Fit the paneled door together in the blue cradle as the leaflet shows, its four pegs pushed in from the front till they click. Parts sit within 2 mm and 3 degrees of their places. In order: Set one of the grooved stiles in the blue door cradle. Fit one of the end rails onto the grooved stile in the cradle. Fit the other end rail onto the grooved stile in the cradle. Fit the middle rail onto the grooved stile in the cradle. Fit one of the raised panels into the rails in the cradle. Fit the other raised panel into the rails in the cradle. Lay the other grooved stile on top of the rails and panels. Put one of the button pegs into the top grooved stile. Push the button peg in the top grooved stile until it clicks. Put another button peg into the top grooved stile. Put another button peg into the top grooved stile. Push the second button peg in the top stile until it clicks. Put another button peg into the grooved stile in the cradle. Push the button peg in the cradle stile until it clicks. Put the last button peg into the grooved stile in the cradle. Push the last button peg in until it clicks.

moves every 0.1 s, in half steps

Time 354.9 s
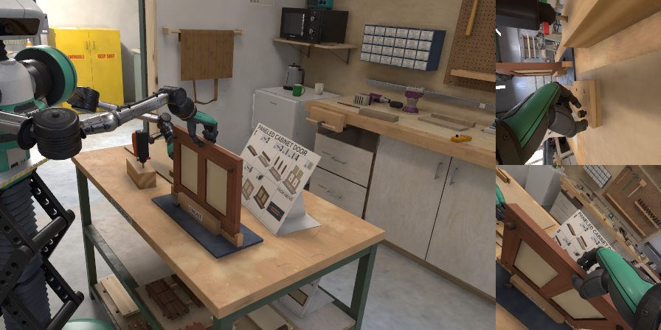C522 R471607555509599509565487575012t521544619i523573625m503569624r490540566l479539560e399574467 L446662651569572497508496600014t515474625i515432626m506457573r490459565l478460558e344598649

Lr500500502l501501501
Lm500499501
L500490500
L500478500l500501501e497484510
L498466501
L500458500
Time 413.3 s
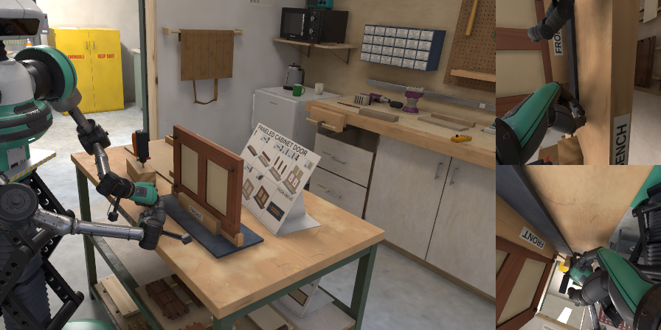C522 R441653537498462592470588536039t515520624i524574625m506574626r490540566l479539560e374617456 L424673575495568573400501491003t515466624i515440626m507456570r490460561l479460555e364627613

Lt501490497m500500497r500500497l500500498
L498498501
L498492501m500500497r500499497l500500498
L497482505498500501500t501491497i502510497m500500497l500499498
L494472513495500504500t501494498i501507498m500500497
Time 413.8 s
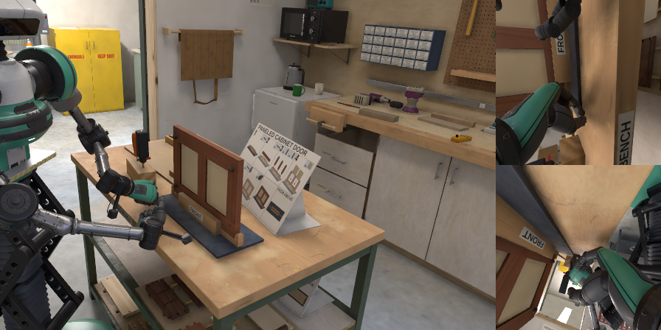C522 R441653537498462592470588536039t515520624i524574625m506574626r490540566l479539560e374617456 L423671575494568573400501491003t515466624i516441626m507456566r490460558l478460553e364627614

L487468525490498508500t501495499i501506499m500500499r500498500l500499500
L482464540484498514500m500500501r500499501l500500501
L477464556477496518500t500493498i501507498m500500502
L476462565473496520500t500492498i501508498
L481460568471494520500t500490497i501509497m500499500
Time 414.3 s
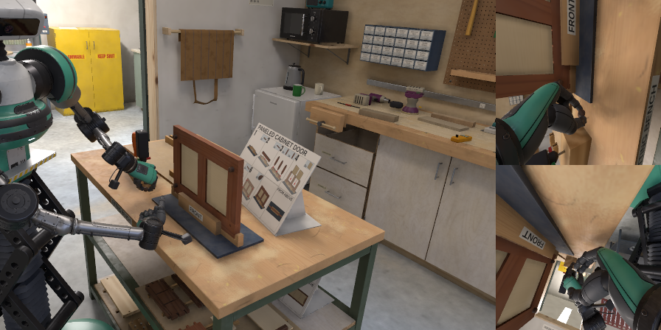C522 R441653537498462592470588536039t515520624i524574625m506574626r490540566l479539560e374617456 L417661588482580557402485491003t515467624i516440626m507456566r490458558l478459553e358619629

L490458569469492521500i501510497m500499498r500499499l501499499
L500456570469492521500t501489496i502511496r500499498
L510454568468492519500t501488496m500500498l500499498e481428563
L521452569468490519500t501489497m500500498
L530450570468486517500
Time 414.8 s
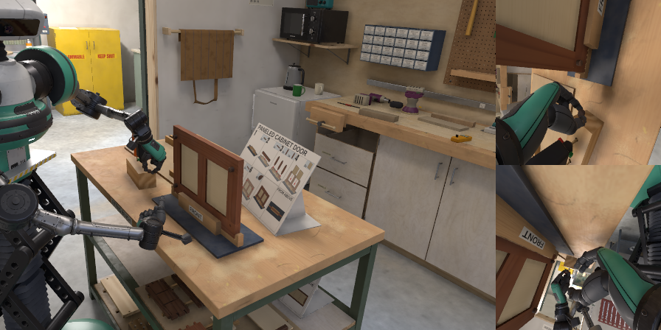C522 R441653537498462592470588536039t515520624i524574625m506574626r490540566l479539560e374617456 L418651604465588534406466491003t515466624i516441626m507455564r490458557l478458551e351602646

L539446571467486515500
L548444573467486513500
L555442574468486513500
L559442575468486511500
L561442574467488507500
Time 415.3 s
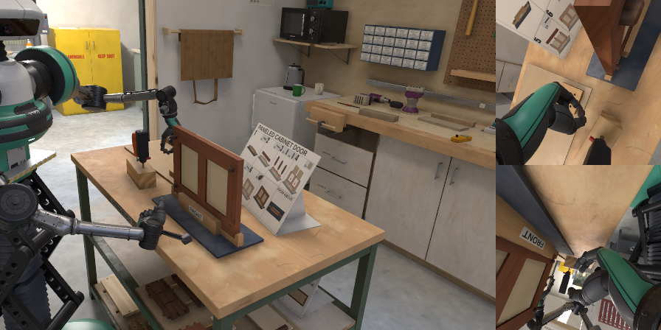C522 R441653537498462592470588536039t515520624i524574625m506574626r490540566l479539560e374617456 L432635624452588497413452492004t515467624i516441626m507455563r490458556l478458551e353596649

L560442572468490505500
L556448572468494500500
L549456570467496496500
L536472562466498493500t502490497i501509497r499499499
L522490552466498488500t502489497i501510497
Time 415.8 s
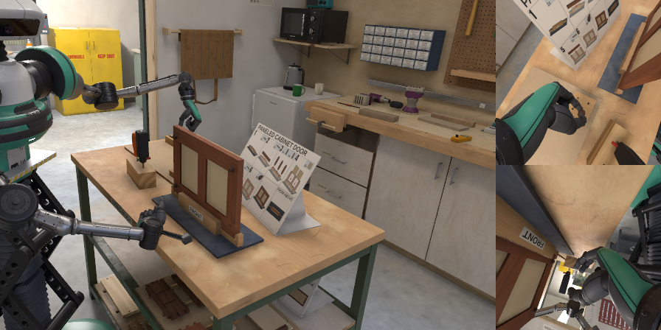C522 R441653537499462592470588536039t515520624i524574625m506574626r490540566l479539560e374617456 L445623641454583468412453505004t515467624i516441626m507455563r490457556l478458551e364592648

L508512537469496483500i501509497
L498532524471496478500i501510497
L486548515473492475500
L480560509476488474500t500491497i501509497
L478566503478486474500t500494498i501506498m500500501r500500501l501500501
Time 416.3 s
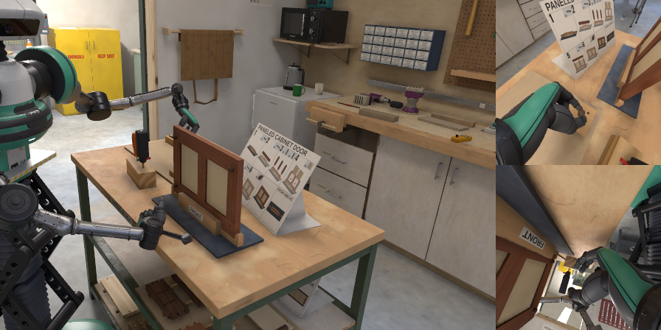C522 R441653537498462592470588536039t515520624i524574625m506574626r490540566l479539560e374617456 L443634646475580445403475507004t516466624i516441626m507455563r489457556l478458551e357602644

L475570500480484473500i501505499m500501503r500501502l501501502
L474570498485484474500r500501503l501501503
L474568498487484475500m500501503
L478562499489486480500t500495499i501507498r500501502
L485554499494490487500
